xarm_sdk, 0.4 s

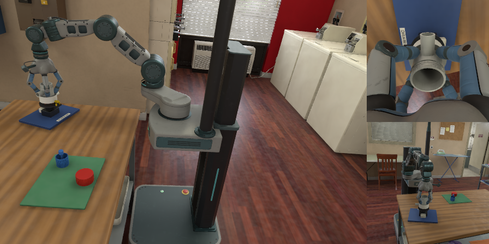R 664 -102 140, 0 0 -100, 42 -91 0, 49, tips 0 -33 156, 33 0 156, 0 35 157, -35 0 157. Base. Camera 150 1061 671, -11 -87 -49, -99 7 11
arm.set_servo_cartesian([664.3, -102.2, 140.3, -180.0, 0.0, 24.7])
arm.set_gripper_position(257)
arm.move_thumb(0.0, -32.7, 156.1)
arm.move_index(32.7, 0.0, 156.5)
arm.move_middle(0.0, 34.8, 156.9)
arm.move_ring(-34.9, 0.0, 157.1)
base.move(0.0, 0.0, 0.0)

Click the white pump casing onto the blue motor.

arm.set_servo_cartesian([663.8, -101.9, 126.3, -180.0, 0.0, 24.6])
arm.set_gripper_position(178)
arm.move_thumb(0.0, -4.7, 143.0)
arm.move_index(-9.3, 2.0, 131.0)
arm.move_middle(-3.0, -11.1, 127.0)
arm.move_ring(12.0, 1.0, 126.2)
